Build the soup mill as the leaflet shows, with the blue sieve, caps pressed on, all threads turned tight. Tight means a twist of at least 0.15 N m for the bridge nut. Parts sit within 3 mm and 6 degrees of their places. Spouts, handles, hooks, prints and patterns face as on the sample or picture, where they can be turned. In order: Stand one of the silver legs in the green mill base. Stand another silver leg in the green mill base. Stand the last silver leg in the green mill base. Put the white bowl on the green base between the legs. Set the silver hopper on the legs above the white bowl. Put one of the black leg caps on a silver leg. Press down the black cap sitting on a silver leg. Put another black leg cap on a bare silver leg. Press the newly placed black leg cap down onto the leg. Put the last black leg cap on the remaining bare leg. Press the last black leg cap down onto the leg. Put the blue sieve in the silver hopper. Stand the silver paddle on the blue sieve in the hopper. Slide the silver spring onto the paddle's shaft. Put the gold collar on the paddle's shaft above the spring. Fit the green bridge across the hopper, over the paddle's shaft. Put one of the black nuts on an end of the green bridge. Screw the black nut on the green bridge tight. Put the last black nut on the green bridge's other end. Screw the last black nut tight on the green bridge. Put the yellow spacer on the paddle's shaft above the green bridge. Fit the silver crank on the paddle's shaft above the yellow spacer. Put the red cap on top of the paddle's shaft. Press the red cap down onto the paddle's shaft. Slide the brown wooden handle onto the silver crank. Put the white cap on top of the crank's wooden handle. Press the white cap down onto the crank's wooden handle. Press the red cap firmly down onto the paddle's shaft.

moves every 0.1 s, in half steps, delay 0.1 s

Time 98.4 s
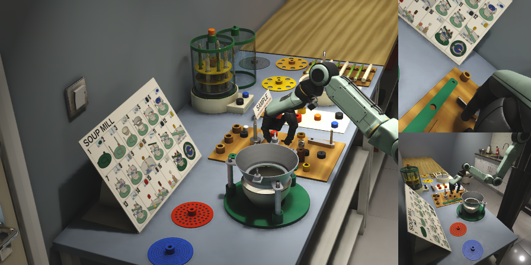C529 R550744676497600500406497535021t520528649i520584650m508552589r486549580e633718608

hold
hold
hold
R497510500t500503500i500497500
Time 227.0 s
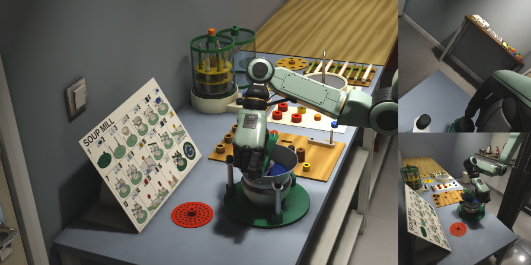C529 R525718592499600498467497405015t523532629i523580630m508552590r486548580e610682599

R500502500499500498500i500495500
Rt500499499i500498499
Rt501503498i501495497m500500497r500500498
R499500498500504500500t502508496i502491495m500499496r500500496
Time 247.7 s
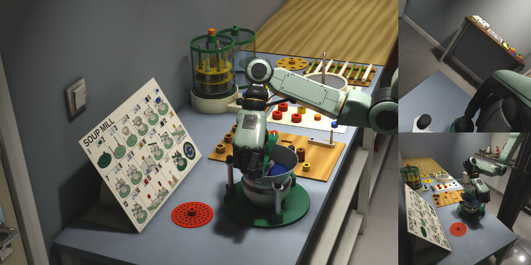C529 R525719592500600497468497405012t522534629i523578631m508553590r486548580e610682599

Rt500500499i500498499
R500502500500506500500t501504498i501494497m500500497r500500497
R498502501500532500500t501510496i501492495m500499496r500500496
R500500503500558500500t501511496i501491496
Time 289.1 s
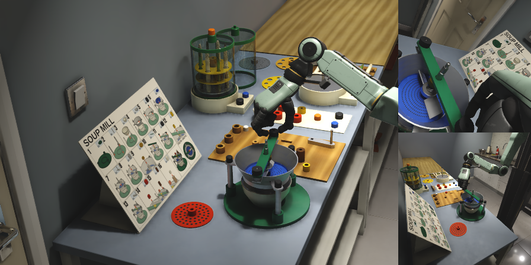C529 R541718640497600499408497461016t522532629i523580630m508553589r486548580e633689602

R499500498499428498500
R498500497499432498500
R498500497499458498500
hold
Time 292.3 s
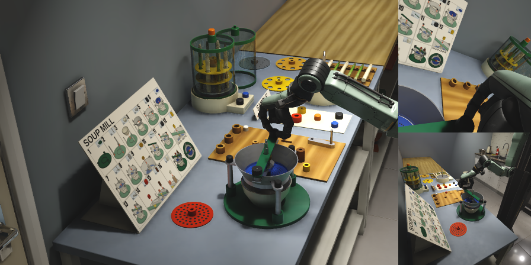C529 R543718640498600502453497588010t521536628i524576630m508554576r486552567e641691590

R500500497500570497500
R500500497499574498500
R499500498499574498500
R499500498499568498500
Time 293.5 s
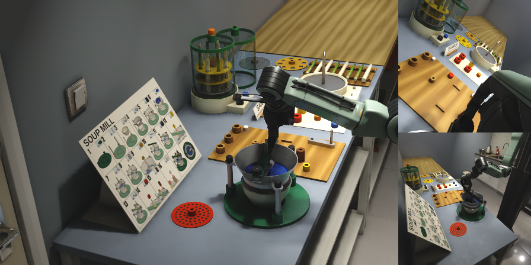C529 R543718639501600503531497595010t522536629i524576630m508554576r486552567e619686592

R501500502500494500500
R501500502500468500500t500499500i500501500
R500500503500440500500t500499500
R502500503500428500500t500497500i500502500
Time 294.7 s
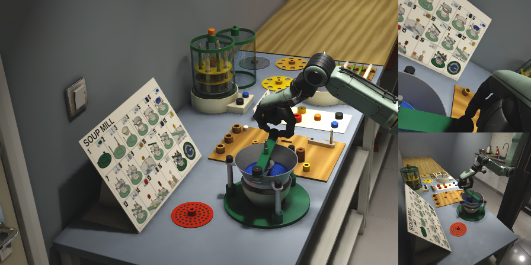C529 R543718640499600502422498563015t522532629i523580630m508553587r487548577e643691590

R497500500500446503500m500500502
R497500500500444500500
R498500501500442500500r500500501
R498500501498440501500
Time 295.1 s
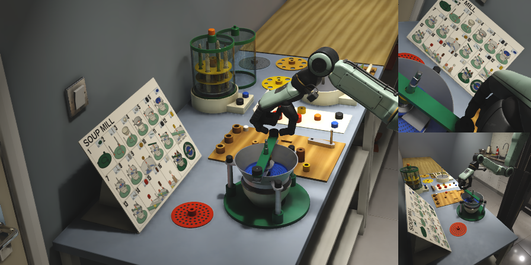C529 R542718640497600501403497524015t522532629i523580630m508553589r487548579e643691592

R497500502499436498500
R497500500499432498500
R497500500500430500500
R497500500500428500500
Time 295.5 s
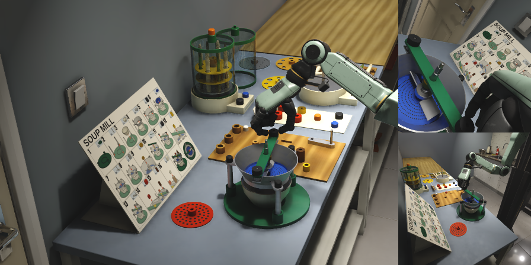C529 R542718640497600500403497474015t522532629i523580630m508553589r487548580e635690600

R499500498499428498500
R499500498499426498500
R498500497499432498500
R499498498499458498500
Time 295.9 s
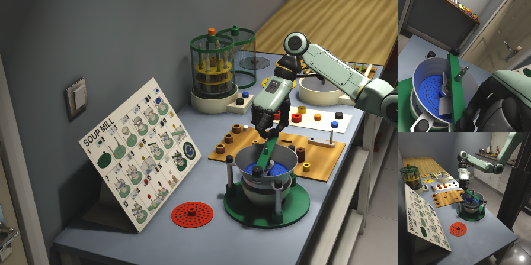C529 R541718640497600498432497427015t522532629i523580630m508553589r487548580e624685611

hold
hold
hold
hold
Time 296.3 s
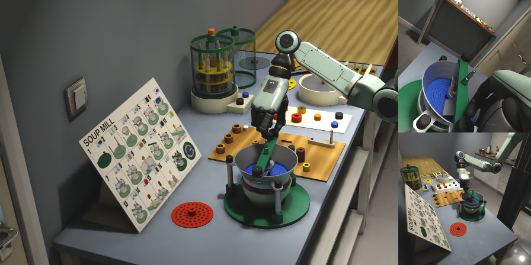C529 R541718639498600498441497419015t522532629i523580630m508553589r487548580e619683614

hold
R497504500t500503500i500497500
R497504500t500505500i501495500
hold
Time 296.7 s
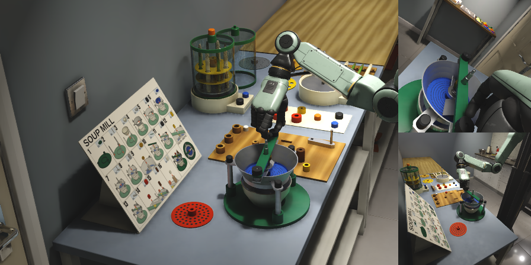C529 R541718640498600498441497419013t522533629i523579630m508553589r487548580e619683614

Rt500499500i501495500
Rt500502498i500497498m500500499r500500499
R499502498499506498500t501507497i501494497m500500496r500500496
R500502500499532498500t501512495i501492495
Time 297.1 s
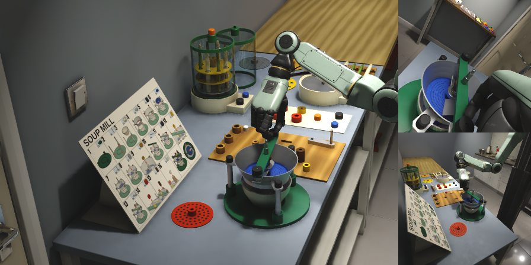C529 R541718640498600497441497420011t522534629i524576630m508553589r487548579e619682614

R501500502500560500500t501510496m500500496r500500496
R504500502501572502500t501511496i502490496m500500496r500500497
R503500500501574502500m500500496r500500497
R503500500500572500500m500500496r500500497
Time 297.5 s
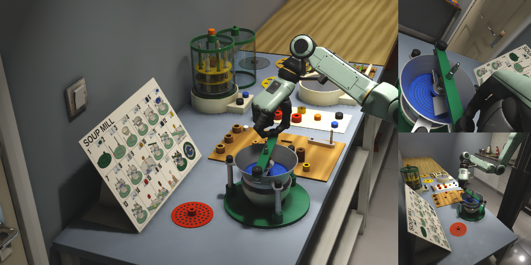C529 R541719640498600498412497453009t522536628i524576630m508553583r487548574e628687608

R503500500502572499500m500500496r500501497
R503500500502570499500
R502500499501564502500m500500497r500501497
R502500499501562502500m500501497r500501497
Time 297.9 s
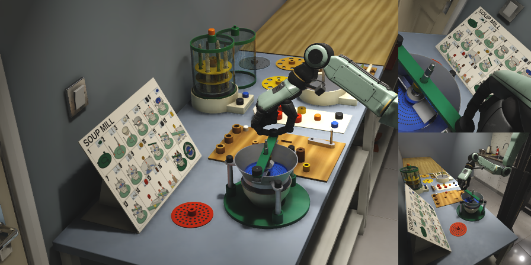C529 R542718640498600499400498506009t522536628i524576630m508553579r487549571e638690597

R502500499502560499500
R502500499502556499500
R502500499502556499500r500502499
R502500499500556500500
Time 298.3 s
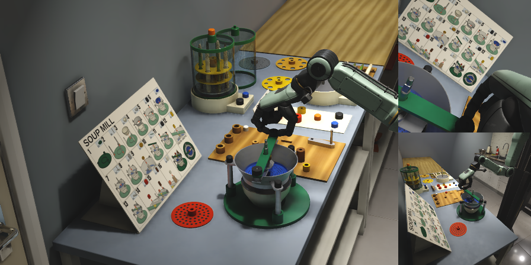C529 R542718640497600500413498549010t522536628i524576630m508554576r486550568e643691591

R502500499500556500500
R502500499502558499500
R502500499502560499500
R500500497500562500500
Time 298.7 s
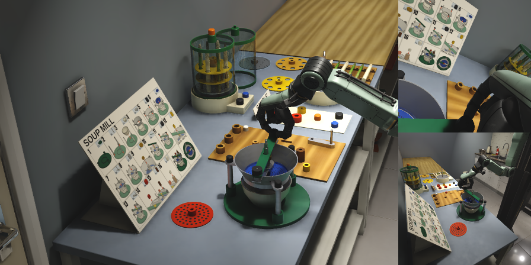C529 R543718640498600502443497582010t522536628i524576630m508554576r486552568e642691590

R500500497500566500500
R500500497499570498500
R500500497499574498500
R500500497499574498500
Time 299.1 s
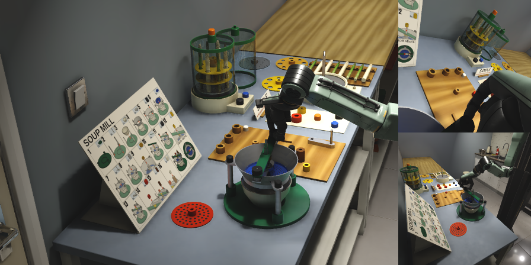C529 R543718640498600503492497600010t522536628i524576630m508554576r486552568e633690591

R500500497499568498500
R499500498499542498500
hold
R503498500499502498500
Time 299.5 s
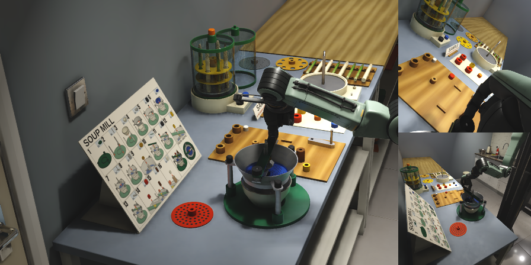C529 R543719639500600503531497595010t522536628i524576630m508554576r486552568e620687592

hold
hold
R498500501
hold
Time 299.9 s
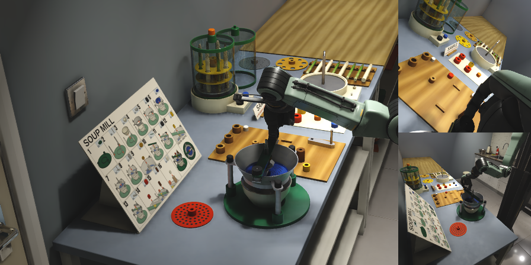C529 R544718639500600503532497595010t522536628i524576630m508554576r486552568e619686592

Rt502508497i501492497
Rt501503499i500497499
Rt500499500i500501500
hold
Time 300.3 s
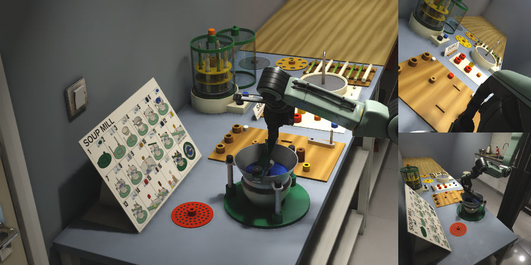C529 R543718639500600503532497595010t523536628i524576630m508554576r486552568e619686592

R500500500500496500500
R500500500500470500500t500499500i500501500
R500500503500442500500t500497500i500502500
R502498503500430500500i500502500
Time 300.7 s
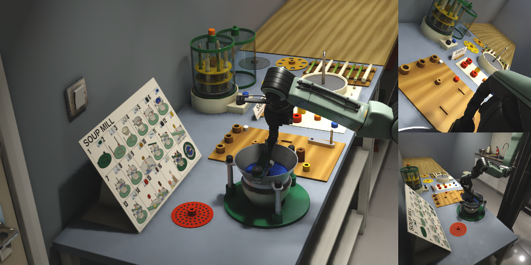C529 R543718639500600503516497599013t522534629i524578630m508554576r486552568e622687592

R502498503500426500500t500497500
R500500503498428501500t500499500i500501500m500499502r500499502
R498500501500430503500t500501500i499501500m500499507r500498506
R498500501501434502500t500501500r500497508
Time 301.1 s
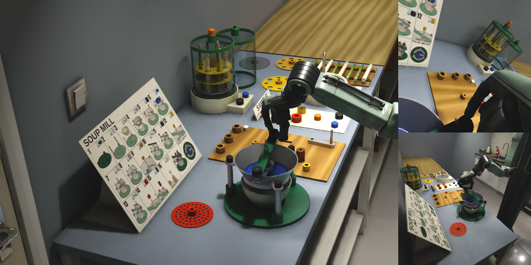C529 R543718640499600502462498592016t522531629i524580630m508553577r487551569e636690591

R498500501501436502500m500500507r500498508
R498500501500440503500m499500507r500499506
R498500501498444501500
R498500501498444501500r500500502
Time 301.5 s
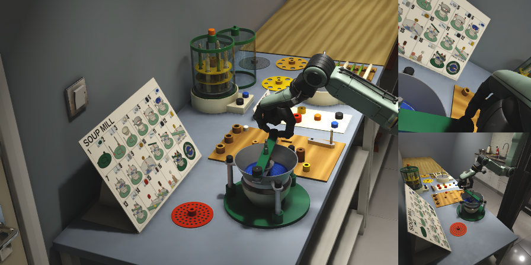C529 R543718640498600502424498564015t522532629i523580630m508552587r487548578e643691590

R497500502500444503500
R498500501500444500500m500500501r500500501
R497500500500442500500
R497500500498440501500
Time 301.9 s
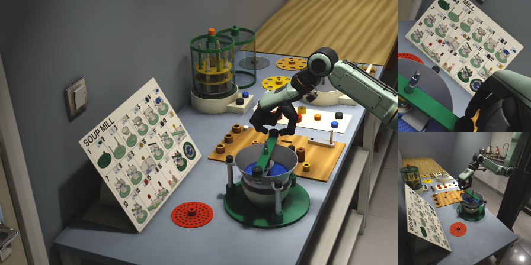C529 R542718640498600501403498526015t522532629i523580630m507552589r487548580e642691592

R498500501498438501500
R498500501500434500500
R497500500499430498500
R497500500499428498500
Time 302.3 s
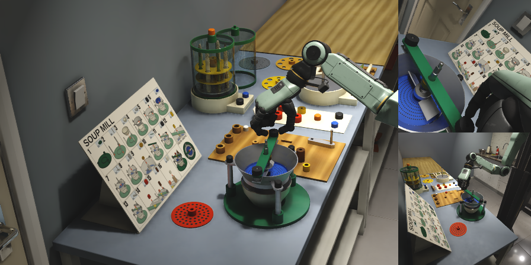C529 R542718640497600500403497476015t522532629i523580630m508552589r487549580e636690599

R497500500499426498500
R499500498499426498500
R498500497499430498500
R498498497499454498500
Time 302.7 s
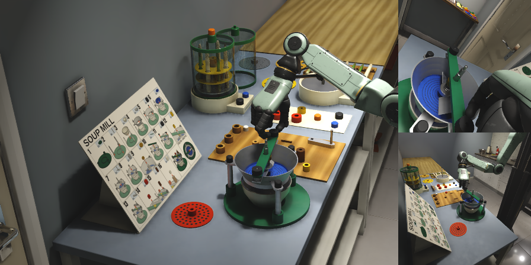C529 R541718640498600498431497428015t522532629i523580630m508552589r487549580e624685611

hold
R502500499
hold
hold
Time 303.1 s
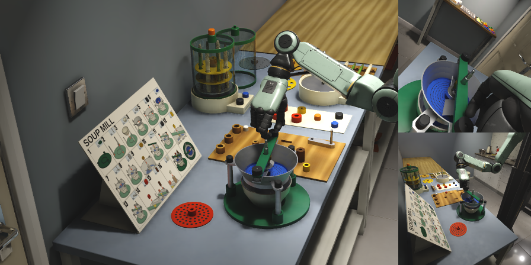C529 R541718639499600497441497419015t522532629i523580630m508552589r487549580e619682615

hold
Rt500503500i500497500
R500502500t500505500i501495500
hold
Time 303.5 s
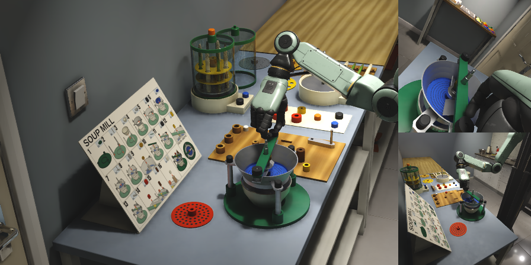C529 R541718639499600497441497419014t522533629i523579631m508552589r487549580e619682615

Rt500499500i501495500
Rt500500499i500498499
R500502500500506500500t501505497i501495497m500500497r500500497
R501502502500532500500t501510496i501492495m500500496r500500496
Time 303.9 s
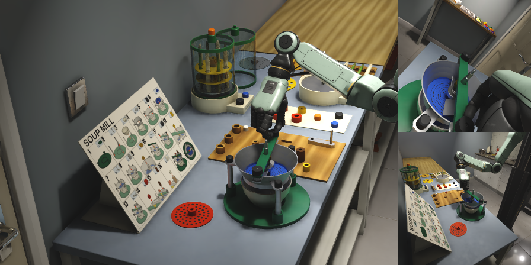C529 R541718639499600497441497420012t522533629i524576631m508552589r487549580e619682615

R501500502500560500500t501510496i501491496
R503498500501572502500t501510497i501490497m501500496r500500497
R503498500503572500500m501500496r500500497
R503500500502572499500i502490496r500500497
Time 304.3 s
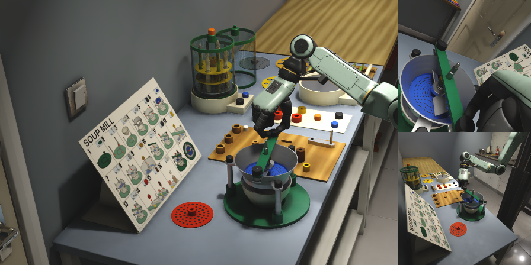C529 R541719640498600498412497453009t522535628i524575630m508552584r487549575e628687607

R503500500500572500500m500500496r500501497
R503500500501570502500t502510496m500500496r500501497
R503500500501566502500
R503500500503562500500m500500497r500501497
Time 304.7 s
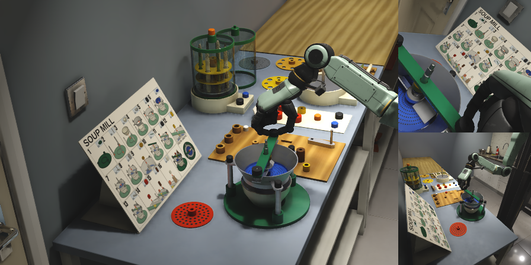C529 R542718640497600499400497506009t522536628i524575631m508553579r487550571e638690597

R502500499502558499500
R502500499500556500500t501510496m500501498r500501497
R502500499501556502500
R502500499502556499500
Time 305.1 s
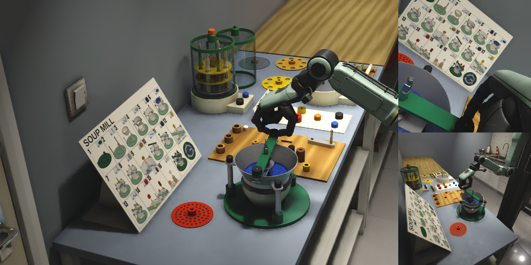C529 R543718640497600500413497549009t522536628i524575630m508553577r487551568e643691591

R502500499502556499500
R502500499500558500500
R502500499500560500500
R500500497500564500500
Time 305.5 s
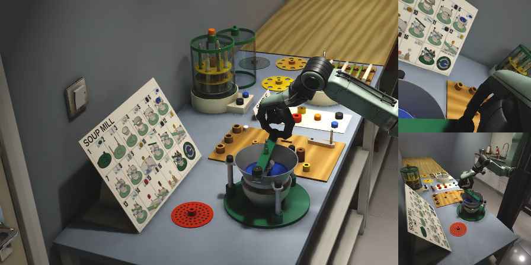C529 R543718640498600502443497582009t522536628i524575631m508553576r487551567e643691590

R500500497499566498500
R500500497499570498500
R500500497499574498500
R500500497499574498500
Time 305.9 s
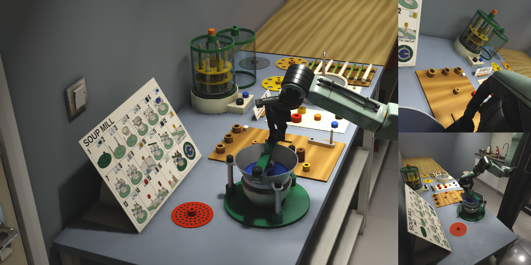C529 R543718640499600503492497600009t522536628i524575631m508553576r487551567e633690591

R499500498499568498500
R499500498500542497500
hold
hold
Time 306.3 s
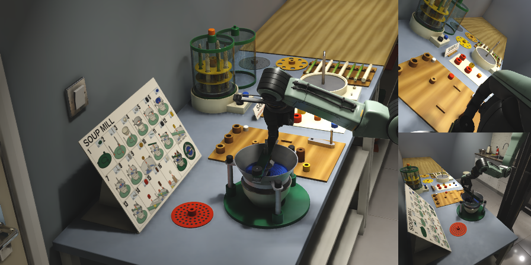C529 R543719639500600504532496595009t522536628i524575631m508553576r487551567e619686592

hold
hold
Rt501509497i501491496r500501500
Rt500504499i500496499
